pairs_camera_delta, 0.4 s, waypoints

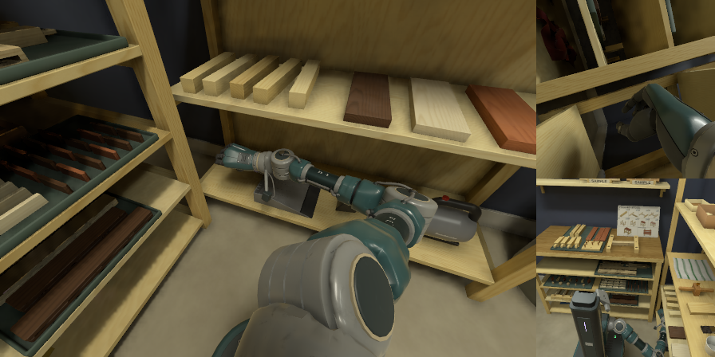R -152 -49 737, -57 1 82, -80 -24 -55, 10, tips 15 29 124, 15 65 126, 7 44 75, -10 40 66, -21 39 60. Base. Head -68 44. Camera 733, 0 -72 -69

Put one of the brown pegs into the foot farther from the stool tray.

position x=+0 y=+0 z=+0 rotation rx=-0.1 ry=+0.0 rz=-0.1 grip=+1 thumb thumb_x=+0 thumb_y=+0 thumb_z=+1 index index_x=+0 index_y=+1 index_z=+0 middle middle_x=+0 middle_y=+0 middle_z=-1 ring ring_x=+0 ring_y=+0 ring_z=+0 little little_x=+0 little_y=+0 little_z=+0 | base forward=+92 left=-60 turn_left=-0.1
